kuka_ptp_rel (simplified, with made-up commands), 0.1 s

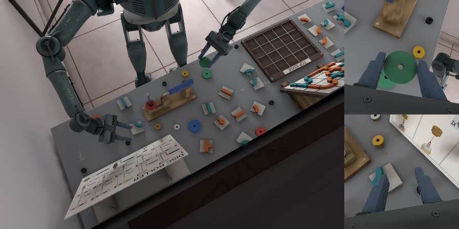R joints 90 42 -106 59 -36 60 -79, 612 -222 65, 16 68 -71, 97 -24 -1, 42. L joints 105 83 -114 136 -83 39 -16, 366 180 109, 32 -63 -71, -89 -46 1, 51. Torso joints 294. Base. Camera 897 -70 981, -34 5 -94, 21 98 -2

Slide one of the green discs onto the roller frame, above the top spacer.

R: PTP_REL {A1 -0.99, A2 -1.49, A3 0.61, A4 -3.98, A5 0.55, A6 1.57, A7 -1.40}
L: PTP_REL {A1 0.12, A2 -4.83, A3 1.41, A4 0.84, A5 -8.00, A6 1.16, A7 14.15}
L: GRIP(40.5)
